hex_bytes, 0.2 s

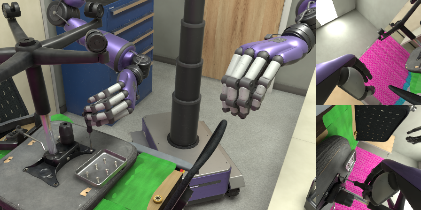R -232 711 1083, -84 23 -48, 48 -9 -87, 26, tips 26 57 216, 36 108 220, 6 110 220, -22 105 213, -48 107 191. L 227 483 796, -34 83 -43, 74 53 43, 30, tips 26 -54 218, 37 -110 219, 7 -110 219, -22 -111 213, -48 -115 191. Camera 1605, 1 52 86, 100 -2 0

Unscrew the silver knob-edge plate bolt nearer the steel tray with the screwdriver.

7FF7FA80877780B7E8EF4800800800800800800800800800800800800800800800800800800800800800D25800800800800800800800800800800800800800800800
